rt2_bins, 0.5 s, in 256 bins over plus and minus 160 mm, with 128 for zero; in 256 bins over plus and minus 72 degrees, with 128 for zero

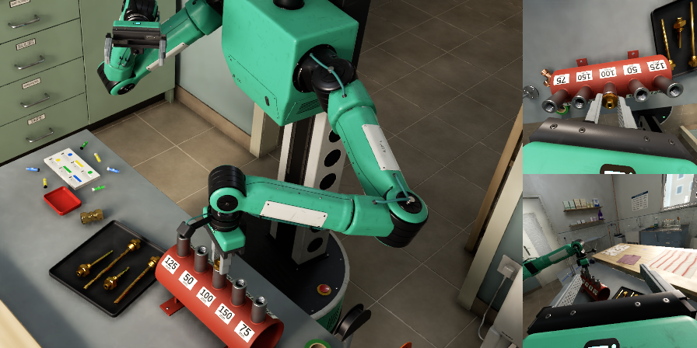R 486 2 417, 50 86 -7, 86 -50 -1, 110. L 522 464 190, 0 0 -100, -14 -99 0, 28. Camera 1110 1302 1326, -47 -59 -65, -83 56 9

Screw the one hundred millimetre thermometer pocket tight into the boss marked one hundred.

0 128 128 128 128 128 128 0 128 128 131 128 128 128 148
